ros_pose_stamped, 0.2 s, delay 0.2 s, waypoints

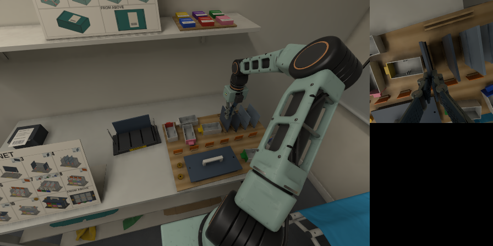R 549 -242 136, 0 0 -100, 4 -100 0, 5. Base. Head -12 47. Camera -2 118 740, 66 -14 -73, -21 -98 0
pose: {position: {x: 0.5490, y: -0.2424, z: 0.1359}, orientation: {x: -1.000, y: -0.021, z: -0.002, w: 0.000}}
gripper: {position: 0.0048}
base: {forward: 0.0000, left: 0.0000, turn_left: 0.000}
head: {pan: -0.211, tilt: 0.824}

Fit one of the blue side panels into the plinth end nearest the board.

pose: {position: {x: 0.5495, y: -0.1970, z: 0.1744}, orientation: {x: -0.982, y: -0.188, z: -0.003, w: 0.001}}
gripper: {position: 0.0000}
base: {forward: 0.0000, left: 0.0002, turn_left: 0.000}
